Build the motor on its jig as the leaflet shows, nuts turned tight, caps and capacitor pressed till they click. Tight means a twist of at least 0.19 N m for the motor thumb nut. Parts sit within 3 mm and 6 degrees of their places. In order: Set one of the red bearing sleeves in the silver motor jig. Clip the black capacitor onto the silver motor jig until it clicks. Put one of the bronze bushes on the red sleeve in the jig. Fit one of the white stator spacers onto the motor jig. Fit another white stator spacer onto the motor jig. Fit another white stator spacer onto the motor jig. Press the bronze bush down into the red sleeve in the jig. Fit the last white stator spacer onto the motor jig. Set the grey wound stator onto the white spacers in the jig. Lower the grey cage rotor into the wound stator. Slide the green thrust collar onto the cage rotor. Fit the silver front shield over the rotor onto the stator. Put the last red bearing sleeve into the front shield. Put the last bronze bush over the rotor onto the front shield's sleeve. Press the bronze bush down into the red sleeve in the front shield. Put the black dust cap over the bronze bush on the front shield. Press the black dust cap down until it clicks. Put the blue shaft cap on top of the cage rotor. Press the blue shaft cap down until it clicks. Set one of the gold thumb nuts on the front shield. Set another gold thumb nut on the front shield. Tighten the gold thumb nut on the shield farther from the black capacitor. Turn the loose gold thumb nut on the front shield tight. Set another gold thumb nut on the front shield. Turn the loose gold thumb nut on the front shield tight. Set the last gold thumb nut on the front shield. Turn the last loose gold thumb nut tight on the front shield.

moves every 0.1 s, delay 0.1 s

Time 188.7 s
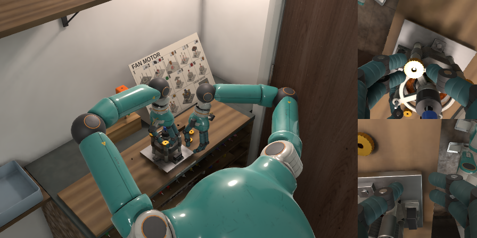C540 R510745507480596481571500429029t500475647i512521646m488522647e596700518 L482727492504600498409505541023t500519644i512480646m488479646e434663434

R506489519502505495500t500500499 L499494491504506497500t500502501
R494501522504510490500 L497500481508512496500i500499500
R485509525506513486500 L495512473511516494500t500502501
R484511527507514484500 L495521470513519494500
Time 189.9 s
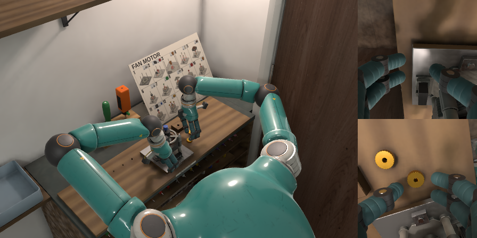C540 R506746524503600496549495413032t500475646i512524647m488523647e578698521 L485747481519596519430499571027t500523645i512479646m488478646e418672424

hold
hold
L500500500
hold
hold
L500500499
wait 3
R499508501501500501500 L498508498
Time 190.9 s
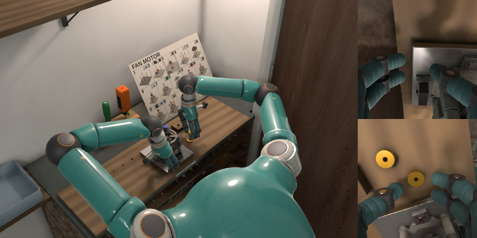C540 R506747524503600496549494413032t500475646i512524647m488523647e578699521 L485747481519596519430500571027t500523645i512479646m488478646e418672424

R498515502501500502500 L497515497500499499500
R498516501 L498518498
R499513500t500504500i500496500m500495500 L499515499
R500510500t500505500i500495500 L500512499t500501501
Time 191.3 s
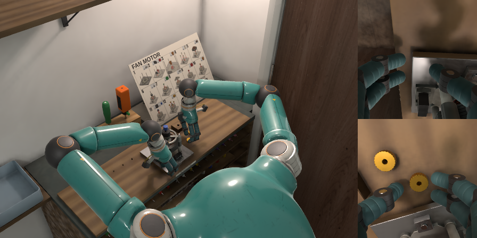C540 R506751524502600496549496413032t500475646i512524647m488523647e578701521 L484751480519596520429500570026t500522644i512479646m488478646e417675424

R500507501t500505500m500495500 Lt500502502
R500504501t500505500i500495500m500495500
Rt500505500i500495500m500495500 Lt500503503
Rt500505500i500495500m500495500
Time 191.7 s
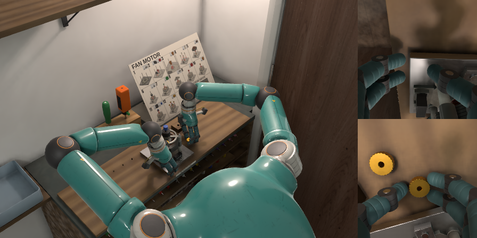C540 R506755524502600496549496413021t500480646i512519647m488518647e579702521 L484751480519596522429498570025t500520643i512479646m488478646e417675424

Rt500501500i500499500m500499500 Lt500505504
Rt500505498i500498499m500497499
R500501500500500500500t500509497i500495498m500494498 Lt500506504
Rt500511496i500493497m500492497
R499501501t500510496 L501512498
